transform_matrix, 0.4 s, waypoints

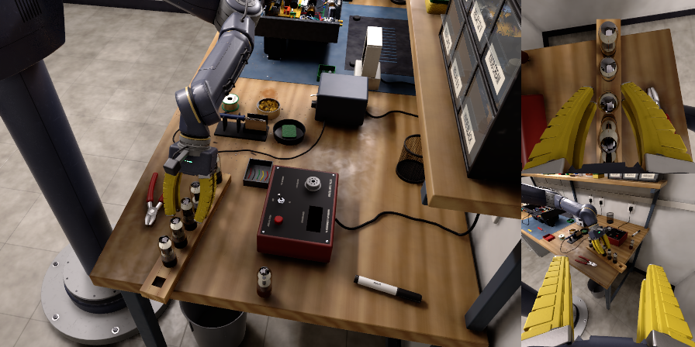R 379 -376 1156, 54 77 -36, 79 -60 -11, 110. L 568 -62 873, 11 -47 -87, -96 -29 4, 44. Camera 1008 -489 1609, -36 60 -72, 86 51 0
right matrix: 0.300 0.790 0.535 0.379 0.222 -0.604 0.766 -0.376 0.928 -0.111 -0.356 1.156; gripper: 0.110
left matrix: 0.275 -0.955 0.109 0.568 -0.830 -0.293 -0.473 -0.062 0.484 0.040 -0.874 0.873; gripper: 0.044

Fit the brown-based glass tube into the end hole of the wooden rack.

right matrix: 0.300 0.789 0.536 0.379 0.222 -0.604 0.766 -0.376 0.928 -0.111 -0.356 1.156
left matrix: 0.279 -0.955 0.104 0.568 -0.828 -0.293 -0.479 -0.062 0.487 0.048 -0.872 0.933; gripper: 0.043
